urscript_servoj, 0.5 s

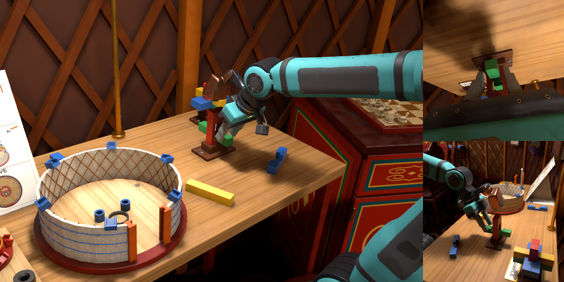R joints 12 -26 134 -3 43 7, 477 -95 76, 47 -14 -87, 28 96 0, 41. Camera -9 820 611, 44 -76 -48, -84 -53 7
servoj([0.2026, -0.4544, 2.3333, -0.0584, 0.7491, 0.1179])
rq_move(159)

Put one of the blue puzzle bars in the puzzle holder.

servoj([-0.0097, -0.5953, 2.3805, -0.4860, 0.9799, 0.9870])
rq_move(158)
